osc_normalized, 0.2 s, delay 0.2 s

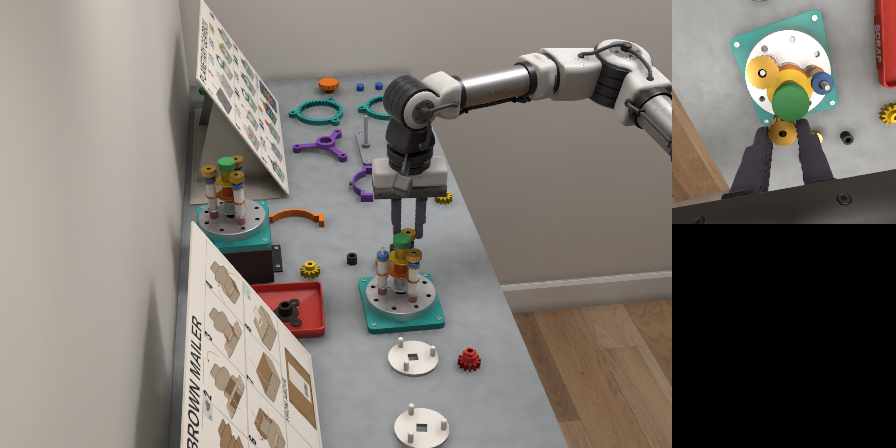R 658 -258 927, 0 0 -100, 100 -9 0, 24. Base. Camera 900 930 1740, -9 -83 -55, -99 12 -3

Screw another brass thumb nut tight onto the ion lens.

[-0.004, 0.009, 0.000, 0.000, -0.002, -0.668, 0.73, 0.000, 0.000, 0.000]
